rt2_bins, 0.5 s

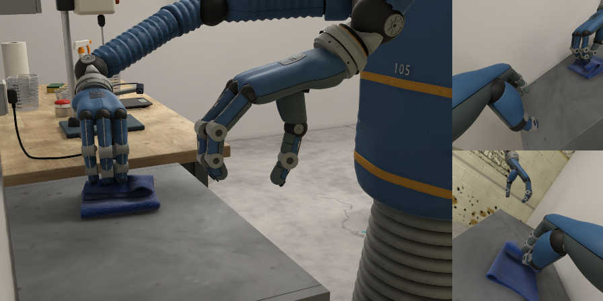R 813 -126 69, 5 40 -91, 12 91 40, 0, tips 27 60 198, 38 87 200, 7 85 200, -22 81 194. L 672 254 177, 25 -4 -97, -96 14 -26, 91, tips 26 -16 198, 37 -133 199, 7 -133 199, -22 -133 194. Camera 1041 1042 457, -37 -88 -28, -92 39 -2

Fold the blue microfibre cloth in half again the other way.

0 127 124 123 131 127 128 255 128 128 128 128 128 128 128 128 128 128 128 128 128 128 128 128 128 128 105 128 128 128 128 128 128 128 128 128 128 128 128
